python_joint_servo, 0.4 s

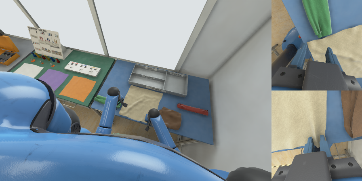R joints -36 -6 94 0 -88 36, 334 -32 14, 0 0 -100, 1 -100 0, 20. L joints 7 -10 112 0 -102 53, 370 253 95, 1 0 -100, 87 -49 1, 54. Torso joints 807. Base. Camera 95 20 897, 49 15 -86, 29 -96 0
right.servo_j([-0.627, -0.110, 1.641, -0.001, -1.528, 0.621])
right.gripper.move(0.020)
left.servo_j([0.131, -0.176, 1.959, 0.002, -1.778, 0.923])
left.gripper.move(0.054)
torso.move(0.807)
base.move(0.000, 0.000, 0.000)

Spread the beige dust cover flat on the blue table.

right.servo_j([-0.609, -0.120, 1.646, 0.000, -1.523, 0.608])
right.gripper.move(0.032)
